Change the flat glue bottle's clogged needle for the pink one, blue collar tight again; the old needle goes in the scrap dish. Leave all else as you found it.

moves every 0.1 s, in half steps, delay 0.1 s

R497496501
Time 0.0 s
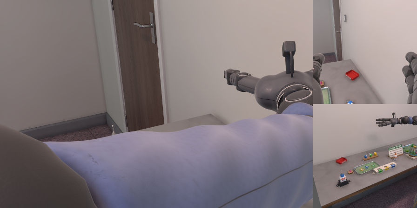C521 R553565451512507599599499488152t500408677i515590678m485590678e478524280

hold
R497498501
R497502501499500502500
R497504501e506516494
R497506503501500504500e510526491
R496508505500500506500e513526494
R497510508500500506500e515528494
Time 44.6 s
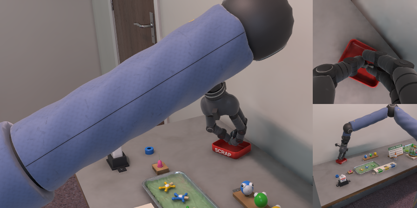C521 R543646555527592530591486461000t500488677i515504675m485513679e533533425

R498506499e513532500
R498508499e513532500
R498508499e510524501
R498506499
R498506499
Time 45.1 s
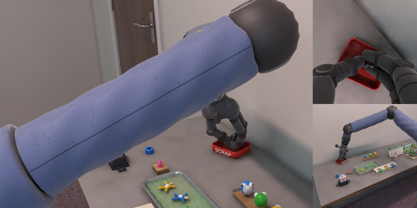C521 R543649555527592530591486461000t500488677i515504675m485513679e536539425

R498508499
R498508499
R498496499
hold
hold
hold
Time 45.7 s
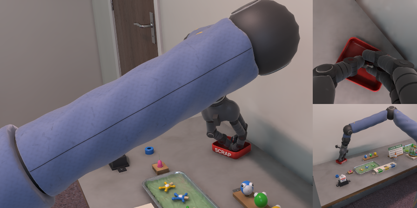C521 R543650555527592530591486461000t500488677i515504675m485513679e536539425

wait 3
Rt500503499m500494498
Rt500499500m500501500
Rt500498500i500502500m500502500
Rt500497500i500504500m500503500
Rt500497499i500505500m500503499
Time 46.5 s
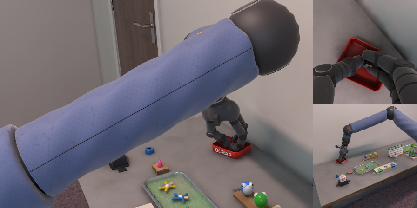C521 R543650555527592530591486461003t500486677i515506675m485515679e536539425

Rt500492499i500511501m500507499
Rt500493500i500511502m500505500
Ri500510502m500503500
hold
Ri500503501
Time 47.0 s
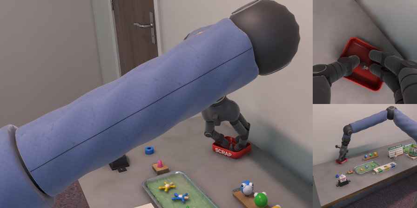C521 R543650555527592530591486461020t500478677i515520678m485521678e536539425

Ri500502501
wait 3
R496482501
R496464501497500501500
R494442498
R491424497495500503500
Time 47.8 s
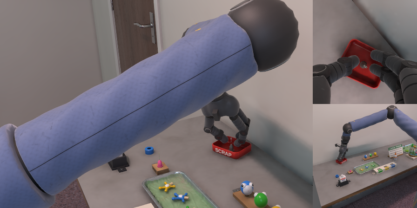C521 R542641554526592529591487461020t500478677i515520678m485521678e535536424

R478424490494500506500
R459440484491500508500
R439460475489500509500
R418478468486500510500e485476512
R409492463485500512500e487482513
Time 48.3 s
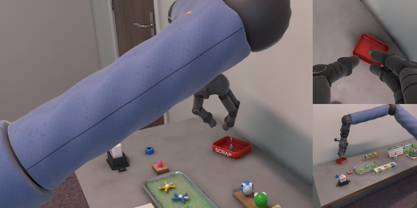C521 R529630549519596522592490462020t500478677i515520678m485521678e531527424

R403496461485500512500e489488513
R404498459485500514500e487486515
R403498461485500514500e475466517
R401500460483498513500e477468520
R401500460485498514500e485486518
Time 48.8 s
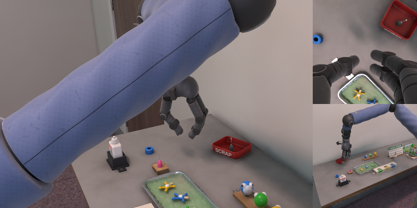C521 R500630537507599507593496463020t500478677i515520678m485521678e526520427

R417510466487500513500
R437526473489500509500
R455536483491500508500
R472540490
R485536493
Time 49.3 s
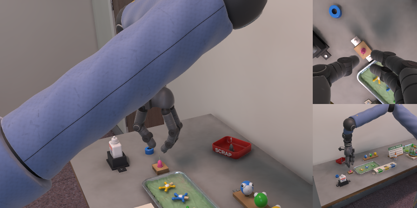C521 R487638531501600500593499463020t500478677i515520678m485521678e526523432

R493526496499500502500
R496516499
hold
hold
hold
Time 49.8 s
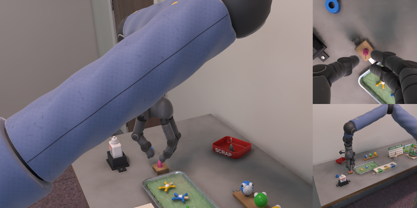C521 R487642531500600500593500463020t500478677i515520678m485521678e527525433

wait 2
R498502499
R498506499
R498508499
R498508499
R498508499
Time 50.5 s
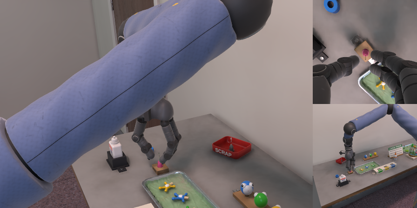C521 R487644531500600500593500463020t500478677i515520678m485521678e527527433

R498508499
R497508501
R497508501
R498508499
R498508499
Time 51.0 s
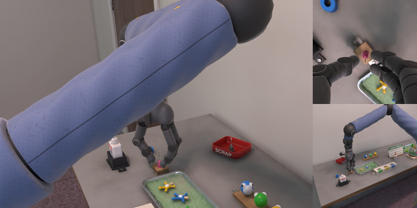C521 R487647531500600500593500463020t500478677i515520678m485521678e528528434

R496508499e499500504
R496506499e501504503
R498506499e503510503
R498508499
R498498499
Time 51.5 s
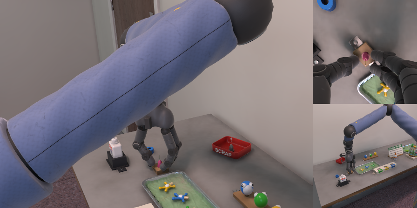C521 R487649531500600500593500463020t500478677i515520678m485521678e528529434

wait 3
Ri500501501
hold
Rt500502500i500500501m500498500
Rt500505500i500495500m500495500
Rt500505500m500495500
Rt500500499i500494500m500495500
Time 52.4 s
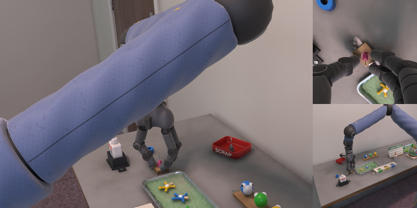C521 R487649531500600500593500463014t500480677i515516678m485516678e528529434

Ri500495500m500495500
Rt500499500i500495500m500495500
Ri500495500m500495500
Ri500495500m500495500
Rt500501500i500499500m500499500
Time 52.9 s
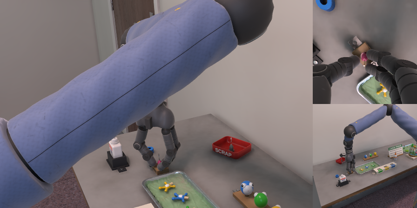C521 R487649531500600500593500463010t500479677i515512679m485510678e528529434

Rt500504499i500497499m500499499
Rt500507498i500495498m500497498
Rt500507497i500494497m500496498
hold
Rt500505498i500493497m500496499
Rt500504499
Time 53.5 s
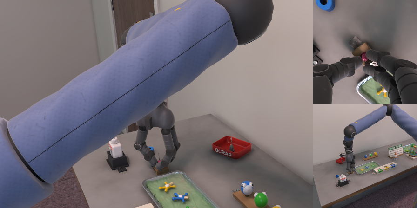C521 R487649531500600500593500463002t500484675i515511678m485506676e528529434

hold
Ri500492498
hold
R498496499
R498494499
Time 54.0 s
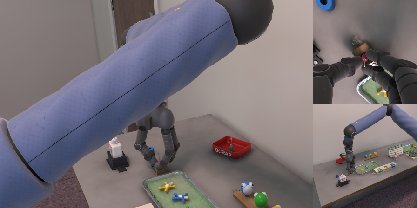C521 R487649531500600500593500463000t500485675i515511678m485504676e528529434

R498490499t500504499i500492497
R496478501
R496464501
R496446501499500497500t500505498i500492497m500499500
R496426501
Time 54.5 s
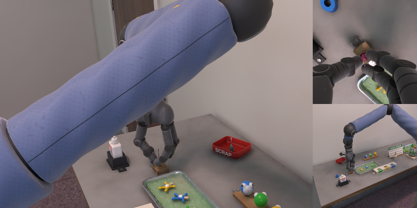C521 R487642531501600500593499463000t500485676i515510678m485503676e526525433

R486420504501500496500e469440492
R476430509e456426500
R459440516499500496500e456444517
R444458521e464470532
R429476529499498496500
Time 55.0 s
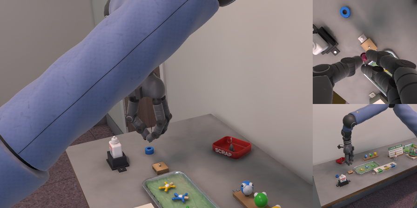C521 R479625534504600500593497463000t500485675i515510678m485503676e516510435

R418488531499500496500
R413494532501500496500
R420498530501500496500
R435500524e465494547
R449502519501500498500e473496537
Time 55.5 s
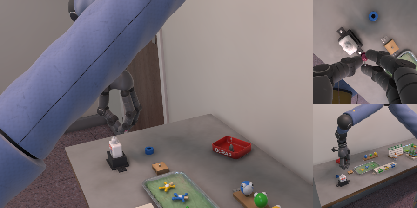C521 R458624542508600500593493463000t500485675i515510678m485503676e505506450

R466506512
R482512504
hold
R498502499
hold
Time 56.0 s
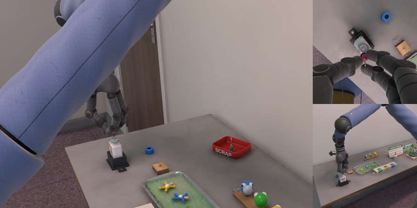C521 R454626544508600501593493463000t500485675i515510678m485503676e503507454

hold
hold
R497500503
R500502506499500502500
R501504509499500504500
R502504507501500504500
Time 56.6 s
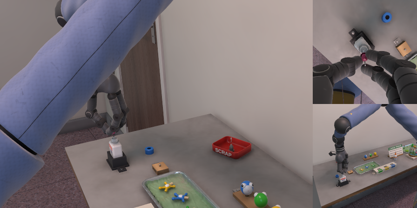C521 R454627545507600500593494463000t500485675i515510678m485503676e503508455

R501506504501500504500
R499506504i500491497
R497508501
R496506499500504500500
R498504499500510500500
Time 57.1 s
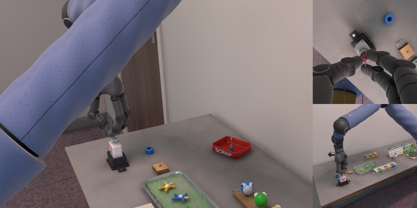C521 R454629546504600500592496462000t500485675i515510679m485503676e505511455

R497502501500514500500
R496502501500516500500
R496502501500516500500
R498502499500516500500
R498502499500516500500
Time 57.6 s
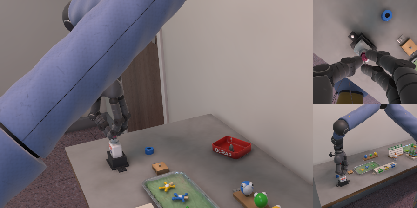C521 R454630546504600500587496450000t500485675i515510679m485503676e506512456

R496504499500516500500
R496504501500516500500
R496506501500516500500
R496508499498512499500t500504499i500490496
R496508499498506499500
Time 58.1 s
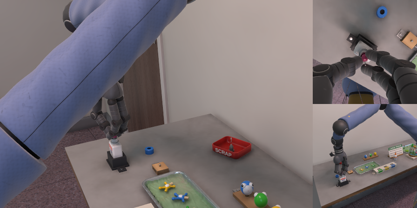C521 R454631547504600499577496437000t500485675i515510679m485503676e506514457

R496506499
R496508499
R496508499
R496508499
R496508499
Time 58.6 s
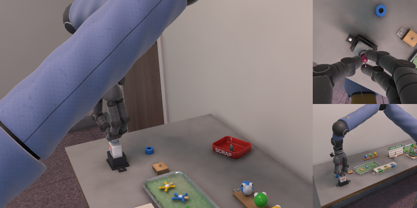C521 R454632547504600499577496436000t500485675i515510678m485503676e506515458

R497508497
R497508497
R496510499
R496510499500500500500
hold
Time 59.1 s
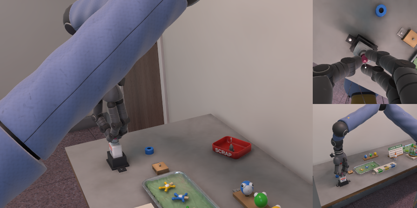C521 R454633547505600499577496436000t500485675i515509678m485503676e507515458

hold
R497500497
R496492499e497494497
R496488499
R496486499t500504499i500492497
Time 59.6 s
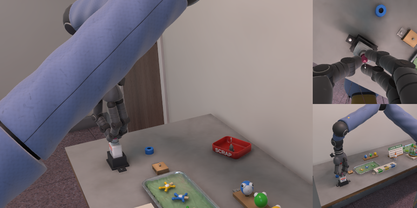C521 R454632547504600499577496436000t500484676i515509678m485503676e506514457

Rt500502500i500494498m500502501
Rt500501500i500495498m500503502
Rm500503501
Rt500502499i500496498
hold
R496504499
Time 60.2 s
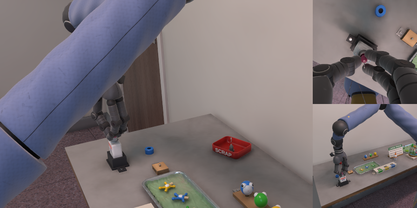C521 R454631547504600499577496436002t500483677i515509678m485506677e506513457

R496508499
R498506499
hold
Rt500503499i500495498m500499500
Rt500504499
Rt500503499i500496499
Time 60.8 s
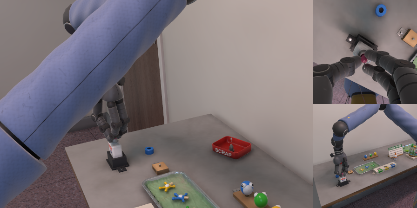C521 R454632547504600499577496436001t500483676i515509678m485505677e506514457

Rt500501500i500499500
Rt500499500i500501500m500502500
Rt500497500i500502500m500503500
Rt500496500i500503500m500505500
Rt500495500i500505500m500505500
Rt500489500i500517500m500517501
Rt500492500m500516501
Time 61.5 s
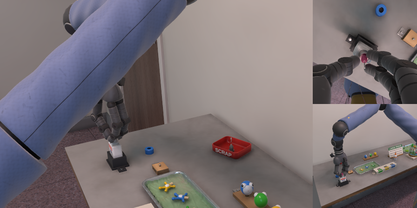C521 R454633547504600499577496436022t500474677i515520678m485517677e506514457

Rt500496500i500510500
hold
Rt500501500m500502500
Rm500501500
hold
R498496499
R498492499
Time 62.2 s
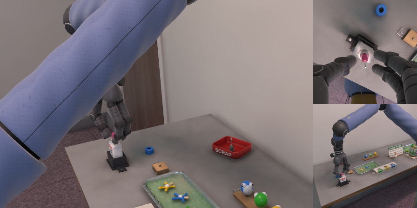C521 R454632547504600499577496436031t500472677i515526678m485525678e506514457

R496478499
R496460501
R499442502500498500500e471448480
R503432503500494500500e462434475
R514442509500486500500e477458482
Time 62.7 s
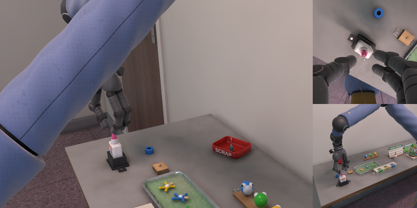C521 R455619547504600500579496439031t500472677i515526678m485525678e501504453

R530468517500478500500
R540488524499472502500
R542494527499468502500
R542496527500466500500
R542496527500466500500
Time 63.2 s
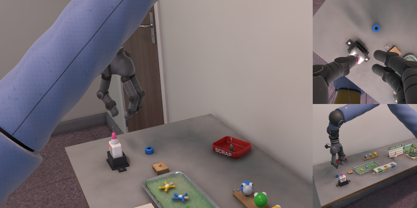C521 R465616553503600500592497461031t500472677i515526678m485525678e499501452

R542498525500466500500e506514508
R542502525500466500500e509516510
R539512522500468500500e506516513
R530524518500470500500e504516514
R521544513500472500500e508524515
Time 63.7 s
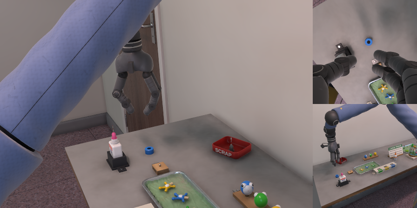C521 R477620560501600500600499492031t500472677i515526678m485525678e500504454

R514560509502474501500e513530519
R505570504502478501500
R500572500500482500500
R498564499500486500500
R496552499502488501500
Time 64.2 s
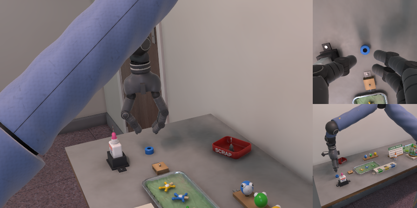C521 R479638561500600499599500512031t500472677i515526678m485525678e503513459

R496538499502492501500
R498522499500494500500
R498510499
hold
hold
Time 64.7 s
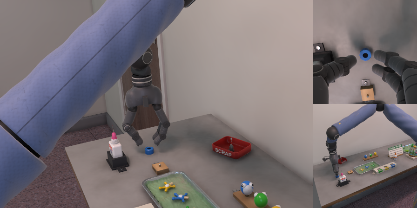C521 R479645561500600500599500517031t500472677i515526678m485525678e505516461

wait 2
R496516501
R495534503
R495534503
R497526501
R498512499
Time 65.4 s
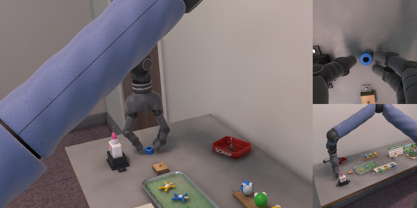C521 R479651562500600499599500517031t500472677i515526678m485525678e506520463

hold
hold
R496498501t500504500i500496500m500497500
Rt500505500i500495500m500496500
Rt500505500i500495500m500496500
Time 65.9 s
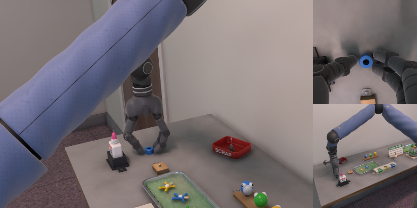C521 R478653562500600500599500517024t500476677i515523678m485523678e506521464

Rt500505500i500495500m500496500
Rt500505500i500495500m500496500
Rt500501500i500495500m500499500
Rt500505498i500496499m500497499
Rt500515493i500489495m500489496
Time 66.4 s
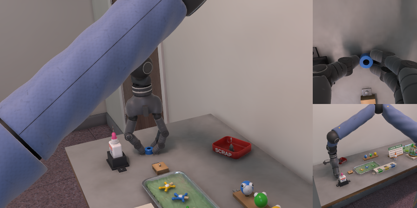C521 R478653562500600500599500517019t500478677i515519679m485521678e506521464

Rt500525488i500483492m500482493
Rt500526488i500481492m500480492
Ri500481492
Rt500524489
R498494499
R498478499
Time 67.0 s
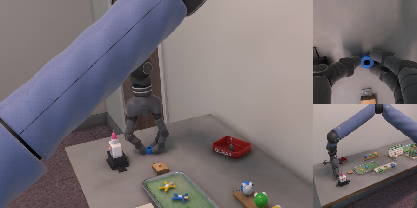C521 R478652562500600500599500517015t500482675i515518677m485520677e506520463

R498456499
R498430499
R498412499
R496400499e476448477
R491402497500498500500
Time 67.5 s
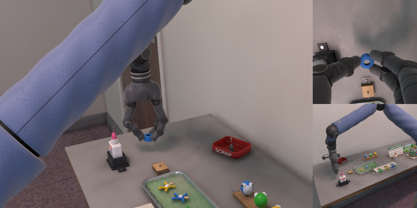C521 R478633562500600500599500517015t500482675i515518677m485520677e502510458

R479416489501494498500
R465434480499492497500
R444456471499486497500
R428476463501482496500
R422488457501480496500
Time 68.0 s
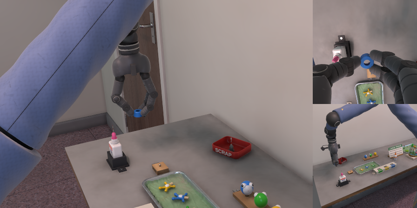C521 R469618556502600501597498526015t500482675i515518677m485520677e497499451

R424496457501480496500
R443510468501486498500
R466524482498492499500e499504510
R484530492e502510513
R494524498
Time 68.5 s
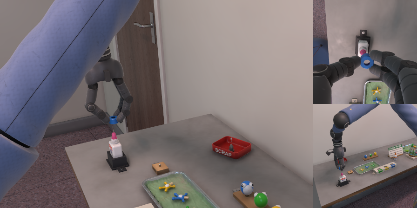C521 R454622548505600502592495538015t500482675i515518677m485520677e495497451

R498512499
hold
hold
hold
R496502499t500523490m500480492
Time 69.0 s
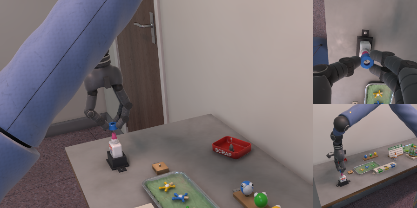C521 R454624548505600502592495538015t500482675i515518677m485520677e496498452

R496508499
R496508501
R496508501
R496508499
R498508499
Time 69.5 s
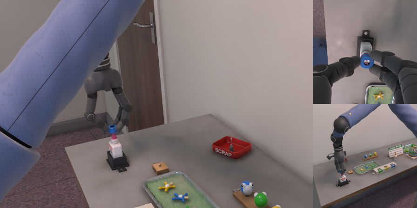C521 R454626548504600502592495538015t500481676i515518677m485519677e496499453

R498508499
R498510499
R498510499
R496508499
R496508499
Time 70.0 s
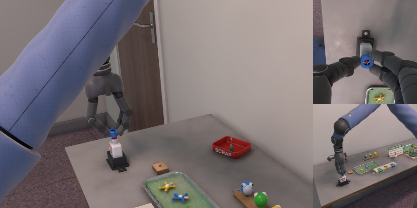C521 R454630548504600502592495538015t500481676i515518677m485519677e497501454

R498508499
R498508499
R498508499
R498508499
R496508499
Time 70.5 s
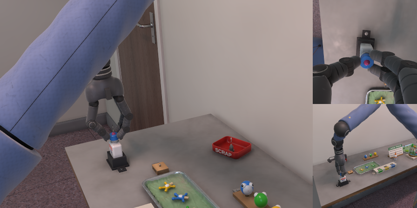C521 R454633548504600502592495538015t500481676i515518677m485519677e498503455

R496508499
R498498499
hold
hold
hold
